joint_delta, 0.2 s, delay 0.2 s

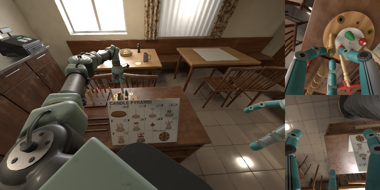R joints 105 45 -75 116 -120 138 114, 402 -205 391, 0 0 -100, 0 100 0, 142, tips 0 -82 147, 71 41 147, -71 41 147. L joints 92 54 -102 45 -111 100 -127, 552 565 185, 0 -1 -100, 5 -100 1, 29, tips 0 23 146, 20 -12 146, -19 -11 146. Torso joints 447. Base. Head 33 44. Camera 96 45 667, 60 39 -70, 54 -84 0

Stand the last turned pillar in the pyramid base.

R500500500499500500499500 L578668476697448542520501t500499500i500500500m500501500 B500500500
